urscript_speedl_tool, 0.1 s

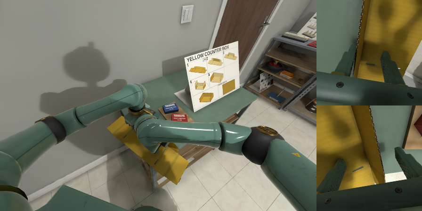R 21 508 255, 23 93 29, 57 -37 73, 89. L -85 502 324, 0 100 -1, -63 0 -78, 44. Base. Head 16 47. Camera 540, 0 73 68, 100 0 0

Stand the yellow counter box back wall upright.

speedl(in_tool([0.000, 0.012, -0.018, 0.13, 0.00, 0.00]), a=5) # right
rq_move(47) # right
speedl(in_tool([-0.003, -0.055, 0.027, 0.00, 0.00, 0.00]), a=5) # left
rq_move(208) # left
set_base([0.000, 0.000, 0.00])
set_head([0.00, 0.00])
